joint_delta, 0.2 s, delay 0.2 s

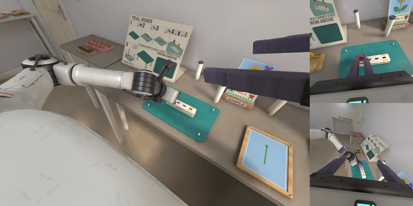R joints 67 21 -31 129 -107 83 15, 394 51 348, 35 84 -42, 93 -34 10, 128. L joints 64 61 -77 128 -148 72 71, 526 232 60, 71 -2 -70, -3 -100 0, 16. Torso joints 375. Base. Camera 133 47 460, 55 41 -73, 59 -81 0

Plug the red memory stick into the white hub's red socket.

R500499499495500499497500 L485496493487484486503485 B500500500
